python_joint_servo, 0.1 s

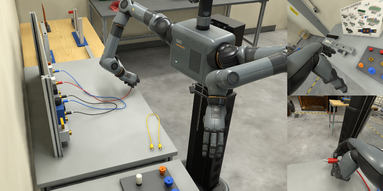R joints 50 103 -103 111 -72 72 65, 168 -409 40, -32 -36 -88, -65 76 -8, 2, tips 16 32 107, 25 56 108, 6 44 66, -13 41 58. L joints 69 125 -67 122 -101 68 -112, 441 435 303, 0 0 -100, -71 -71 0, 96, tips 17 13 122, 29 -106 123, 6 -107 125, -18 -107 121. Torso joints 731. Base. Camera 1175 1002 1075, -52 -66 -54, -80 61 2
right.servo_j([0.864, 1.799, -1.798, 1.941, -1.257, 1.259, 1.135])
right.gripper.move(0.002)
right.move_thumb(0.016, 0.032, 0.107)
right.move_index(0.025, 0.056, 0.108)
right.move_middle(0.006, 0.044, 0.066)
right.move_ring(-0.013, 0.041, 0.058)
left.servo_j([1.208, 2.181, -1.174, 2.131, -1.756, 1.185, -1.957])
left.gripper.move(0.096)
left.move_thumb(0.017, 0.013, 0.122)
left.move_index(0.029, -0.106, 0.123)
left.move_middle(0.006, -0.107, 0.125)
left.move_ring(-0.018, -0.107, 0.121)
torso.move(0.731)
base.move(0.000, 0.000, 0.000)

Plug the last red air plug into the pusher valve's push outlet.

right.servo_j([0.891, 1.809, -1.777, 1.962, -1.295, 1.297, 1.130])
right.gripper.move(0.000)
right.move_thumb(0.019, 0.038, 0.105)
right.move_index(0.025, 0.050, 0.105)
right.move_middle(0.006, 0.045, 0.064)
right.move_ring(-0.013, 0.042, 0.057)
left.servo_j([1.208, 2.182, -1.175, 2.130, -1.755, 1.183, -1.958])
